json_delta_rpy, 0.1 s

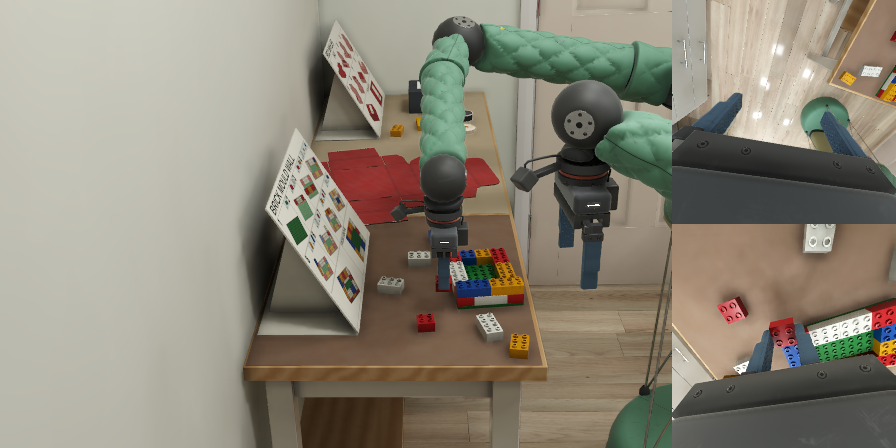R 699 213 64, 0 0 -100, -9 -100 0, 30. L 562 613 311, 0 0 -100, 0 -100 0, 110. Camera 869 1674 894, 2 -90 -43, -100 1 -6

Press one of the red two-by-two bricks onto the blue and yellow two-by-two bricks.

{"right": {"position": {"x": -12.4, "y": -22.9, "z": 14.3}, "rotation": {"roll": 0.0, "pitch": -0.1, "yaw": 0.9}, "grip": 0.00}, "left": {"position": {"x": -0.8, "y": -0.2, "z": 0.6}}}
